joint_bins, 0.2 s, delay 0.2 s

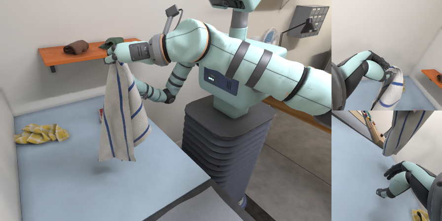R joints 16 16 4 119 76 -97 2, 464 -180 873, 19 18 -97, 68 68 26, 40, tips 13 13 104, 18 66 105, 3 66 105. L joints 97 68 -60 103 97 -40 102, 556 42 1261, 3 -90 -43, -100 -1 -5, 0, tips 13 -35 103, 18 -47 105, 4 -47 104. Torso joints 236. Base. Camera 731 502 1414, -49 -69 -53, -82 57 3

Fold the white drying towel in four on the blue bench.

128 128 128 128 128 128 128 126 128 128 128 128 128 128 128 128 128 142 121 119 126 119 106 146 0 128 128 128 128 128 128 128 128 128 128 128 128 128
